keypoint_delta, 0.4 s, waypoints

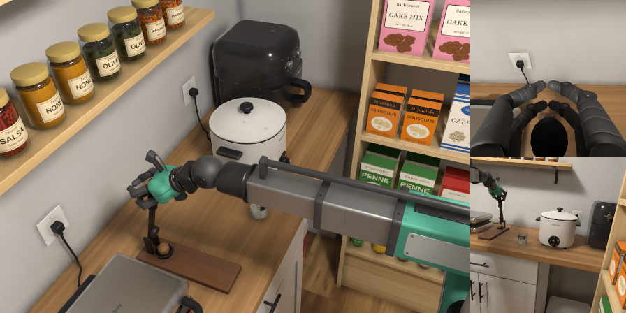R -296 773 806, -78 52 35, 41 0 91, 2, tips 18 -10 146, 18 8 145, -18 8 145, -18 -8 145. Camera 1028, -5 64 76, 100 7 0

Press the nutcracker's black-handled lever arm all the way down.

R510500496501500504497500496t500503502i500497502m500497502r500503502
